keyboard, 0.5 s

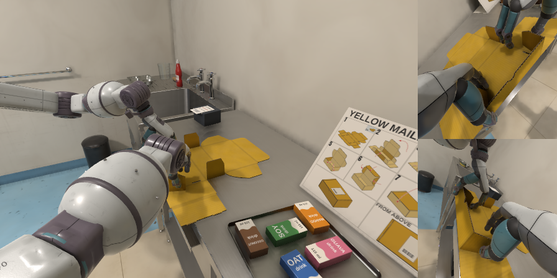R -105 470 642, 4 97 24, 15 -25 96, 46, tips 21 24 153, 30 90 154, 6 90 155. L -216 488 812, -26 96 -2, -96 -26 -9, 74, tips 21 -11 153, 30 -104 154, 6 -106 154. Base. Camera 523, -1 46 89, 100 2 0

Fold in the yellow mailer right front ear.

R> a52 r14 w40 q26 x5 thumb 1 3 -1 L> z6 thumb 0 1 0 index 1 -1 0
